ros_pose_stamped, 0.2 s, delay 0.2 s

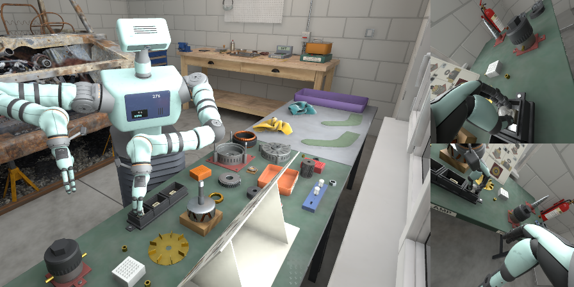R 374 -322 113, -12 0 -99, 99 0 -12, 81, tips 13 -10 103, 18 89 104, 3 90 105. L 529 -138 44, -2 -2 -100, -97 23 1, 10, tips 11 -27 103, 22 -47 104, 9 -52 105. Base. Camera 1236 -213 606, -81 39 -43, 43 90 1
right_pose: {position: {x: 0.3736, y: -0.3216, z: 0.1130}, orientation: {x: -0.705, y: -0.706, z: 0.043, w: 0.044}}
right_gripper: {position: 0.0806}
right_thumb: {thumb_x: 0.0126, thumb_y: -0.0104, thumb_z: 0.1033}
right_index: {index_x: 0.0178, index_y: 0.0890, index_z: 0.1043}
right_middle: {middle_x: 0.0034, middle_y: 0.0896, middle_z: 0.1053}
left_pose: {position: {x: 0.5286, y: -0.1379, z: 0.0440}, orientation: {x: 0.620, y: -0.784, z: 0.003, w: 0.015}}
left_gripper: {position: 0.0101}
left_thumb: {thumb_x: 0.0115, thumb_y: -0.0269, thumb_z: 0.1035}
left_index: {index_x: 0.0218, index_y: -0.0469, index_z: 0.1042}
left_middle: {middle_x: 0.0086, middle_y: -0.0522, middle_z: 0.1048}
base: {forward: 0.0000, left: 0.0000, turn_left: 0.000}

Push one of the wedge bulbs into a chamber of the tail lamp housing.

right_pose: {position: {x: 0.3748, y: -0.3214, z: 0.1133}, orientation: {x: -0.705, y: -0.706, z: 0.043, w: 0.044}}
left_pose: {position: {x: 0.5303, y: -0.1367, z: 0.0468}, orientation: {x: 0.620, y: -0.784, z: 0.000, w: 0.015}}
left_gripper: {position: 0.0000}
left_thumb: {thumb_x: 0.0168, thumb_y: -0.0601, thumb_z: 0.0869}
left_index: {index_x: 0.0172, index_y: -0.0336, index_z: 0.0984}
left_middle: {middle_x: 0.0042, middle_y: -0.0345, middle_z: 0.0961}
base: {forward: 0.0001, left: 0.0000, turn_left: 0.000}
